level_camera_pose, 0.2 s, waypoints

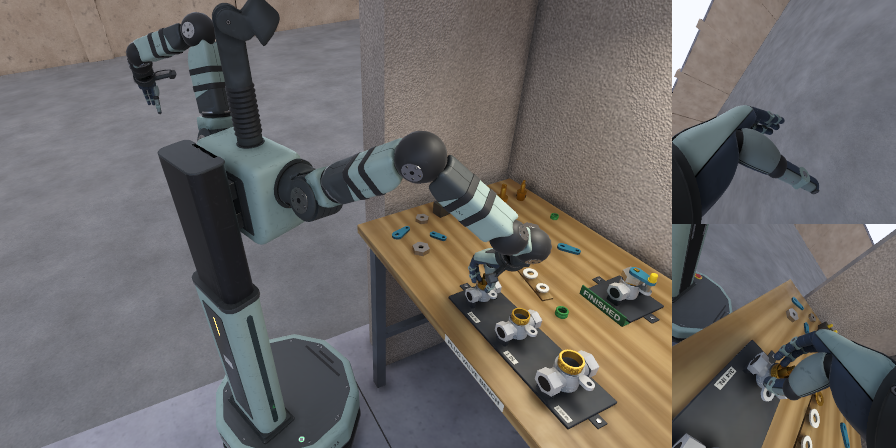R 293 724 745, 0 100 0, -38 0 92, 26, tips 13 20 104, 20 59 106, 5 59 105, -8 34 56. L -648 506 1458, -2 100 2, 42 3 -91, 81, tips 13 10 103, 18 -89 104, 3 -89 105, -11 -90 102. Base. Camera 810, -4 58 81, 100 7 0
R573681436500600500462500592026t500500500i500500500m500500500r500500500 L338627614498600502542503409081t500500500i500500500m500500500r500500500 B500500500

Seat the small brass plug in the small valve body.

R574681436500600500462500592026
